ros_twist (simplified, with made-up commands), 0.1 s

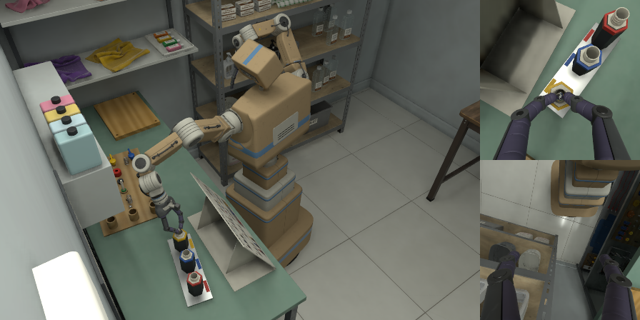R 314 -146 238, 0 0 -100, 0 100 0, 126, tips 0 -74 146, 0 74 147. L -127 697 132, -39 -9 -92, -23 97 0, 10, tips 0 13 146, 0 -13 147. Base. Camera -976 1237 1400, 50 -53 -68, -73 -68 -1

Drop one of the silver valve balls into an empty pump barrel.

right_twist: {linear: {x: 0.000, y: 0.000, z: 0.000}, angular: {x: 0.00, y: 0.00, z: 0.00}}
right_gripper: {position: 0.126}
right_thumb: {thumb_x: 0.000, thumb_y: 0.000, thumb_z: 0.000}
right_index: {index_x: 0.000, index_y: 0.000, index_z: 0.000}
left_twist: {linear: {x: 0.001, y: 0.001, z: -0.021}, angular: {x: 0.00, y: 0.00, z: 0.00}}
left_gripper: {position: 0.000}
left_thumb: {thumb_x: 0.000, thumb_y: 0.000, thumb_z: 0.000}
left_index: {index_x: 0.000, index_y: 0.000, index_z: 0.000}
cmd_vel: {linear: {x: 0.000, y: 0.000}, angular: {z: 0.00}}
